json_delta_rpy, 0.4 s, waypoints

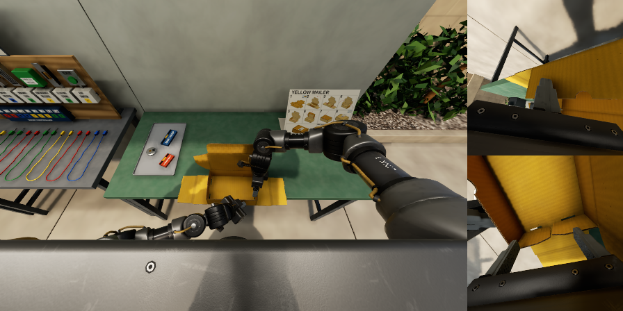R 430 -109 90, -10 0 -100, 98 -16 -10, 98. L 341 -45 63, 42 -51 -75, 77 63 0, 0. Base. Head 0 56. Camera 119 0 811, 56 0 -83, 0 -100 0

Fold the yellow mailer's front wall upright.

{"right": {"position": {"x": -4.0, "y": -8.7, "z": -10.7}, "rotation": {"roll": 1.0, "pitch": -2.3, "yaw": 11.3}}, "left": {"position": {"x": 2.4, "y": -1.0, "z": 0.2}, "rotation": {"roll": -0.2, "pitch": -0.2, "yaw": 0.1}}, "base": {"forward": 0.1, "left": 0.0, "turn_left": 0.0}}
